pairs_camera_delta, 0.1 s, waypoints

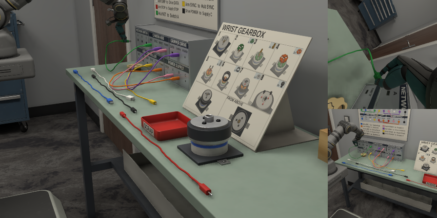R -183 -323 2049, 30 85 43, -38 -31 87, 3, tips 12 27 104, 13 49 105, 5 38 52. Base. Camera 1224, -4 -95 -30

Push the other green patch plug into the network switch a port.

position x=+18 y=-2 z=+6 rotation rx=+0.2 ry=+0.2 rz=-0.3 grip=-3 thumb thumb_x=+4 thumb_y=+26 thumb_z=-11 index index_x=+5 index_y=-24 index_z=-12 middle middle_x=+0 middle_y=+0 middle_z=+0 | base forward=+1 left=+1 turn_left=+0.0
